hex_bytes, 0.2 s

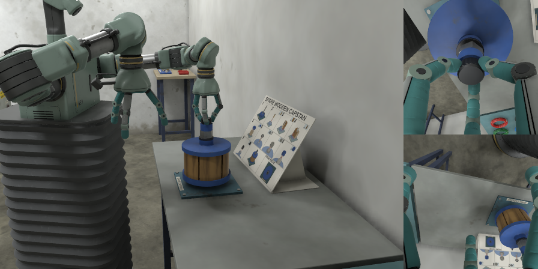R -179 272 953, 0 100 0, 12 0 99, 142, tips 0 -82 147, 71 41 147, -71 41 147. L 15 348 1284, 1 100 1, 94 -1 33, 27, tips 0 20 146, 15 -13 145, -24 -8 146. Base. Camera 599, 0 30 95, 100 0 0

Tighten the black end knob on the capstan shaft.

80080080080080080000080080080080080080080080080081B82A8007E2801716E9B80080080080E80F7FF8077F47FA800800800
